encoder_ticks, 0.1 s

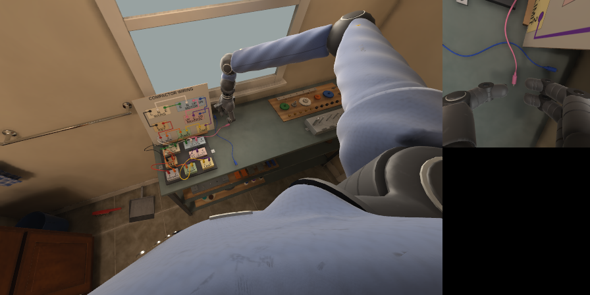R joints 86 42 -112 94 -64 -7 130, 778 -289 950, 4 0 -100, 98 20 4, 28, tips 0 -26 158, 15 24 160, -15 25 160. Torso joints 932. Base. Head -19 58. Camera 124 -30 1732, 49 -17 -85, -33 -94 0
3023,2523,776,3121,1318,1963,3528,28,0,-26,158,15,24,160,-15,25,160,932,0,0,2048,1830,2711

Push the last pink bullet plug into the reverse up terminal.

3006,2481,758,3072,1297,1951,3508,28,0,-26,158,15,24,160,-15,24,160,932,0,0,2048,1830,2711
